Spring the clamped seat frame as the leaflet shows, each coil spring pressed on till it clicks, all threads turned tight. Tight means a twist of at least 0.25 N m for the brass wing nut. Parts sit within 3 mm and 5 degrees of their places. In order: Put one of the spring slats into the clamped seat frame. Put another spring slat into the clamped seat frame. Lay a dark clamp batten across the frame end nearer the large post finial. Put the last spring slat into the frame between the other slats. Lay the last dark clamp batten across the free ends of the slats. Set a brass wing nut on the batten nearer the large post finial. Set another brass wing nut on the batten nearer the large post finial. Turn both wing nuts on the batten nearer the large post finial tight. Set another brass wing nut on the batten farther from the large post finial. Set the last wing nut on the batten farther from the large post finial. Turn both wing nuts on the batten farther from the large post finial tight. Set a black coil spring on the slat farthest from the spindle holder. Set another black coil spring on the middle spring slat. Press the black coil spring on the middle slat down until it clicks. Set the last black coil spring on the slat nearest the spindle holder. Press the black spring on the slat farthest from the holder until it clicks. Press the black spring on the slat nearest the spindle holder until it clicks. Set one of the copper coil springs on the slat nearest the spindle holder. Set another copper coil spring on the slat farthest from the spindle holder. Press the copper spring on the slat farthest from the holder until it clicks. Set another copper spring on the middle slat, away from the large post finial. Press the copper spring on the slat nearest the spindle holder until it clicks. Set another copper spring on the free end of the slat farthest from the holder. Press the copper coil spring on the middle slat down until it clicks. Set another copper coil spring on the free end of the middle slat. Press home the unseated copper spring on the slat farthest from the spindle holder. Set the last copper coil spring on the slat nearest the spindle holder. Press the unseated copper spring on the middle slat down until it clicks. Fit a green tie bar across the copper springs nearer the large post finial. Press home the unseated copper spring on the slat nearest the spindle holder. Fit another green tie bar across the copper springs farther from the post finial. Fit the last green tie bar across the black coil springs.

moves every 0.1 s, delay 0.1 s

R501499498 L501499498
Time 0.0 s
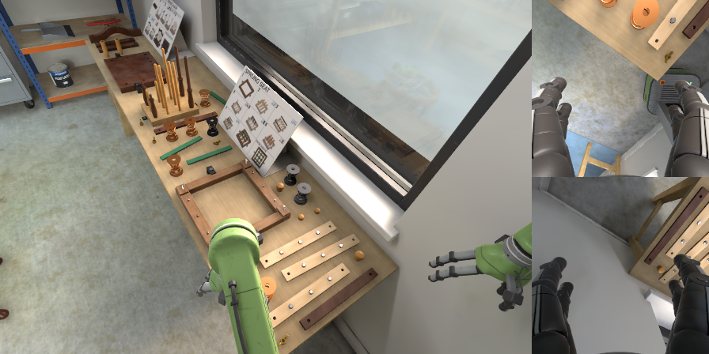C549 R627653310500600500408500539126t518426647i518574647m482574647r482426647e626611235 L496675305500600500592500461126t518574647i518426647m482426647r482574647e521640237

R501497498 L501497499
R501493498e500494501 L501492499e500494502
R500486498e500487501 L500485499e500487502
R500479498e500480501 L500479498e500481501
R501474497e500476502 L500474498e500476501
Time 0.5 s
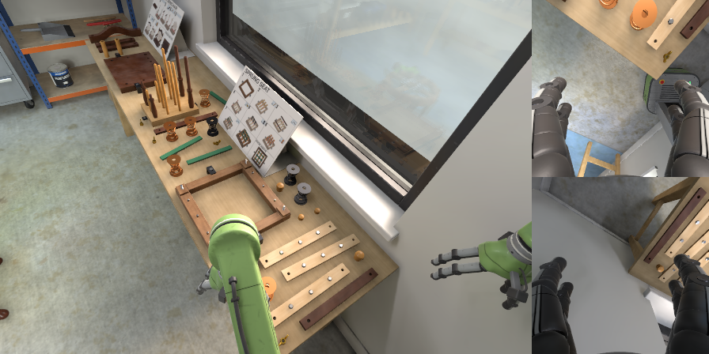C549 R627649310500600500408500539126t518426647i518574647m482574647r482426647e626608235 L496671305500600500592500461126t518574647i518426647m482426647r482574647e521637237

R501473497e500474502 L501473498e500475502
R501473498e500475502 L501473498e500475502
R500474498e500475502 L501474498e500476502
R500475498e500475501 L501474499e500476502
R500476498e500476501 L501476499e500477502
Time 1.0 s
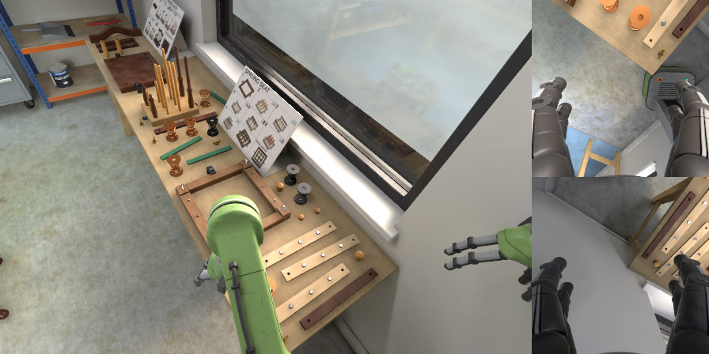C549 R627636310500600500408500539126t518426647i518574647m482574647r482426647e626595235 L496658305500600500592500461126t518574647i518426647m482426647r482574647e521624237

R501477498e500478501 L500477498e500478502
R501479498e500480501 L500478498e500480501
R501479498e500480501 L501478498e500480502
R501479497e500480501 L501478499e500480502
R501479497e500480501 L501479498e500480502
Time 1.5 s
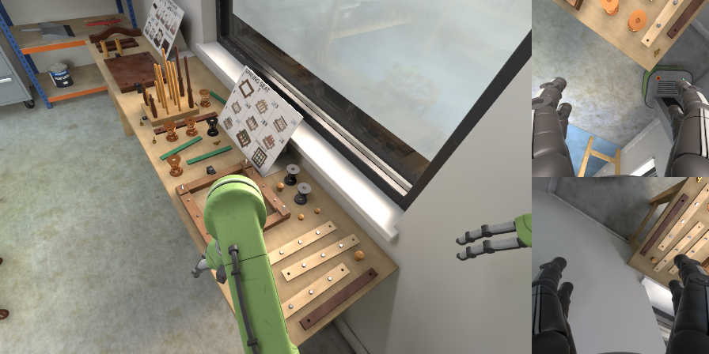C549 R627623310500600500408500539126t518426647i518574647m482574647r482426647e626582235 L496645305500600500592500461126t518574647i518426647m482426647r482574647e521610237

R501480498e500480501 L501479498e500481502
R500481498e500481502 L501480498e500482502
R500484498e501483501 L500483499e500484501
R501490497e501489500 L500490499e500490501
Re500496501
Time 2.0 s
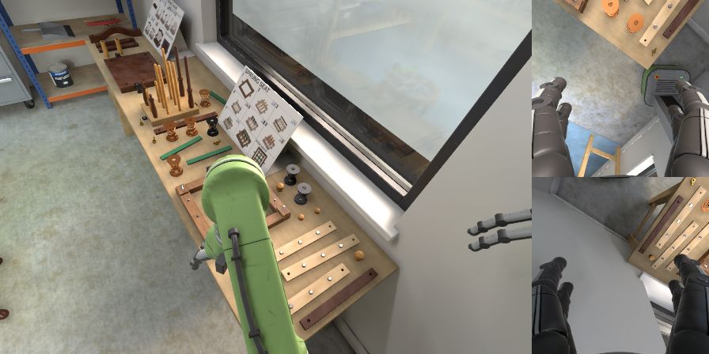C549 R627615310500600500408500539126t518426647i518574647m482574647r482426647e626574235 L496637305500600500592500460126t518574647i518426647m482426647r482574647e521602237

R501499498e501499501 Le500500501
Re500500502 L501498498
L501498498
hold
R501500497 L501499499500502500500
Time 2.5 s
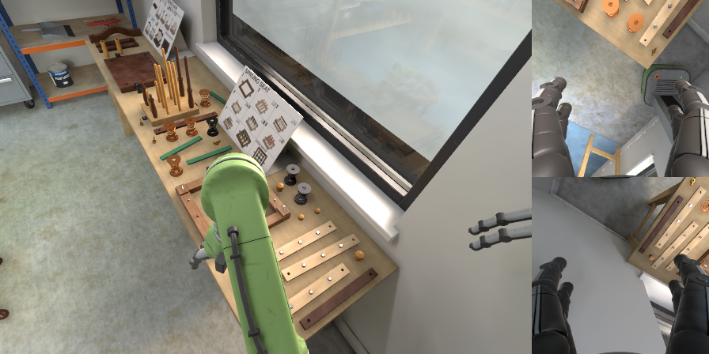C549 R627615310500600500408500539126t518426647i518574647m482574647r482426647e626573235 L496637305500600500592500461126t518574647i518426647m482426647r482574647e521601236

R503502496 L502500499501505500500
R505507493e503513498 L504501500501511500500
R508513489e504522495 L506503500500519500500
R511520485e505526490 L509504501500528500500
R514525482 L511506501500537500500
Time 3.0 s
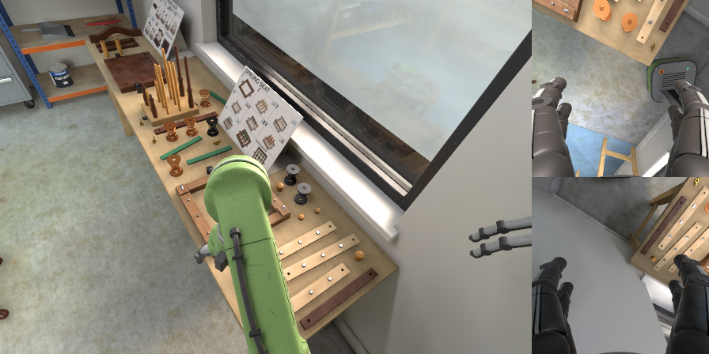C549 R629619307500600500408500539126t518426647i518574647m482574647r482426647e627578233 L498638305500600500582500443126t518574647i518426647m482426647r482574647e521602236

R516530479500500500500 L513508501500542501500
R516532478e507530481 L513508500500545501500
R516532479501500500500e507528481 L512509500500546501500
R516532480e504515489 L510508501500546501500e504515503
R516530480501500499500e504505490 L510509502500546502500e503518505
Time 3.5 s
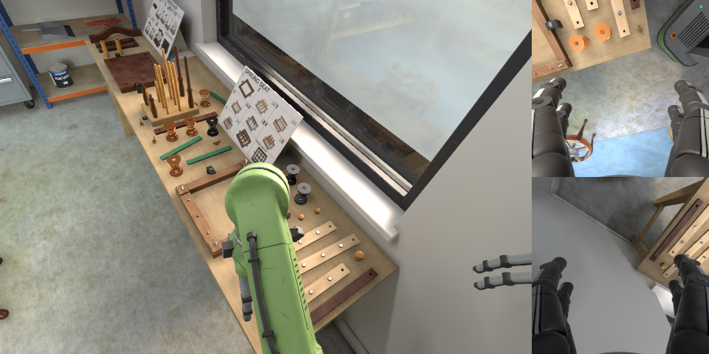C549 R637637297500600501408499539126t518426647i518574647m482574647r482426647e631595221 L504643306499600500510500401126t518574647i518426647m482426647r482574647e525605236

R516524482502500499500e503500488 L509506505501546502500e504513504
R516517482503500499500 L509503506501546502500e505505502
R516512481503500499500e503508488 L509503505501546503500e504507502
R515506481503500499500e503503491 L511501506502546503500e505505502
R514501482503500499500e502498491 L514499508502546503500e505505503
